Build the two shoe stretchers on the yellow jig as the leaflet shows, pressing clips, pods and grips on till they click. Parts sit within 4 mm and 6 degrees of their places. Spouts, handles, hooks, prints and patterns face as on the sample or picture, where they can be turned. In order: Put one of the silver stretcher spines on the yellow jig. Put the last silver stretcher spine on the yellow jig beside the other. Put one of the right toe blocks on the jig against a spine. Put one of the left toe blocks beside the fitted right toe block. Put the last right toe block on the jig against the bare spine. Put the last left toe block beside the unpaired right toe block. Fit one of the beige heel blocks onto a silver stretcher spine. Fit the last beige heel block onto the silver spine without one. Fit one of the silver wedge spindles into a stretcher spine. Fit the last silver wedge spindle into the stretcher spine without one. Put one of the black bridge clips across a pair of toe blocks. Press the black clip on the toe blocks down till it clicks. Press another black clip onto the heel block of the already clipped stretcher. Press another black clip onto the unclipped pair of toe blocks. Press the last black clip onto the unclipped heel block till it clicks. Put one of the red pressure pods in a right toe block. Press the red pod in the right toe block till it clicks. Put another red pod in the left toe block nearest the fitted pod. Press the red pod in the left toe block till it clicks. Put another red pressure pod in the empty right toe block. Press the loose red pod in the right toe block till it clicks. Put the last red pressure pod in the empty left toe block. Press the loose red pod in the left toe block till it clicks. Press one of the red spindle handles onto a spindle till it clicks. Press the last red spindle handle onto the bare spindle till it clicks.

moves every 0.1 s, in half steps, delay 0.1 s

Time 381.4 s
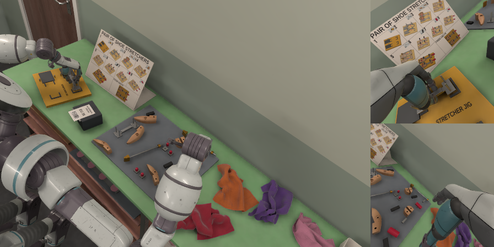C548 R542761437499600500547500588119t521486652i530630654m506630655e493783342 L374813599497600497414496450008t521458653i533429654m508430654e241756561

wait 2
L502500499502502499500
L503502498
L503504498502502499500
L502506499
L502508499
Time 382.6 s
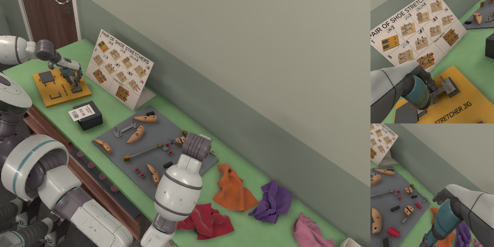C548 R542761437500600500547500588119t521486652i530630654m506630655e493783342 L374815599498600498412497452007t521458653i533429654m508430654e241757561

L500504500
hold
hold
L500502500
L500498500
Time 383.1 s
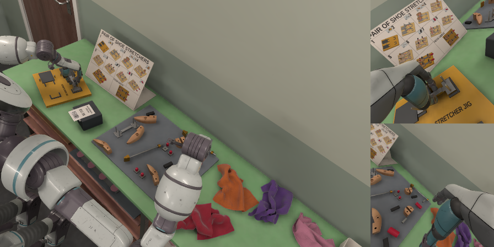C548 R542761437500600500547500588119t521486652i530630654m506630655e493783342 L374815599498600498413497452007t521458653i534430654m508431654e241757561

L500494500
L500492500
L500490500
L500492500
L500494500
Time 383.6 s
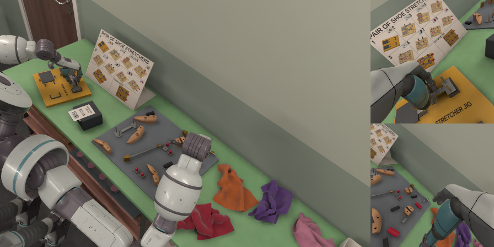C548 R542761437499600500547500588119t521486652i530630654m506630655e493783342 L374814599497600498412497452007t521458653i534430654m508431654e241757561

hold
hold
hold
L503498501497500506500
L504500502495500515500
L505502501495500512500
